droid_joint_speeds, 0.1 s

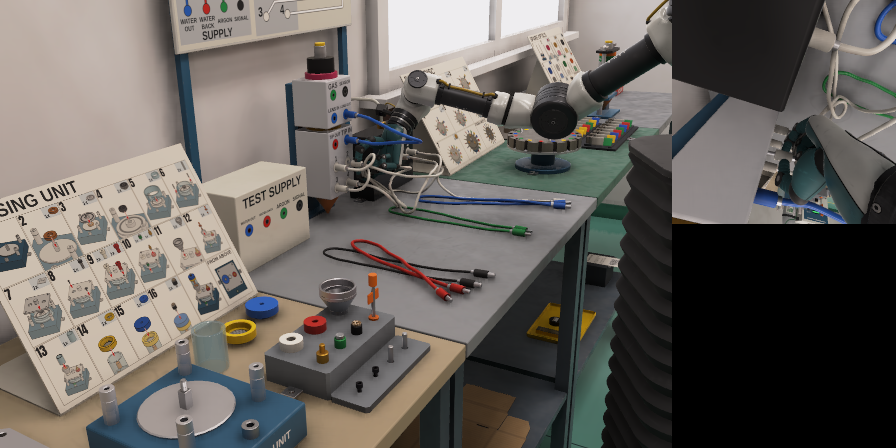R joints 44 27 61 61 -78 131, 673 -343 127, 76 64 -9, -14 3 -99, 1, tips 15 35 106, 19 57 108, 7 44 62, -10 44 56, -22 42 50. Torso joints 335. Base. Camera 623 1199 548, 6 -94 -34, -100 -5 -4

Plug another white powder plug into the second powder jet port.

[0.11, -0.01, -0.18, -0.02, 0.01, -0.09, 1.00, 0.000, 0.000, 0.000, 0.000, 0.000, 0.000, 0.000, 0.000, 0.000, 0.000, 0.000, 0.000, 0.000, 0.000, 0.000, 0.000, 0.000, 0.000, 0.00]
